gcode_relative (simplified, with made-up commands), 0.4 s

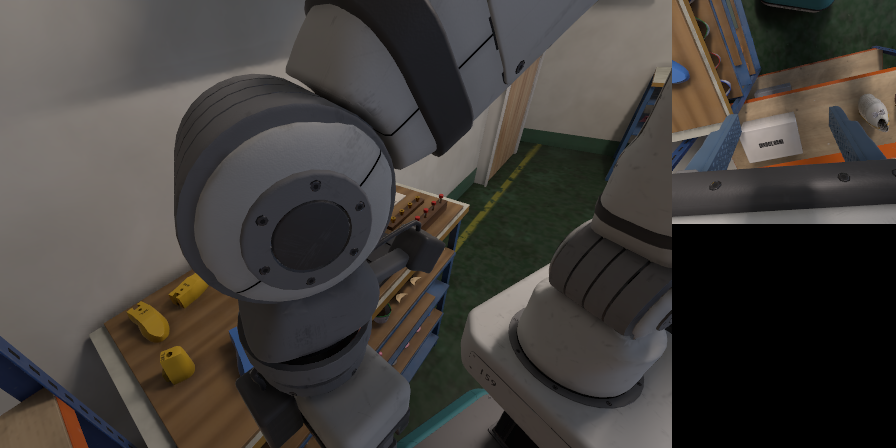R 438 -25 312, 0 0 -100, -22 98 0, 82. Base. Camera 463 78 589, -34 -74 -58, -88 47 -8

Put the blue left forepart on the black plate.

G91 G1 X14.6 Y-91.1 Z-44.3 A-0.1 B-0.2 C23.7 S72.0
M100 (base) 0.7 0.0 0.0
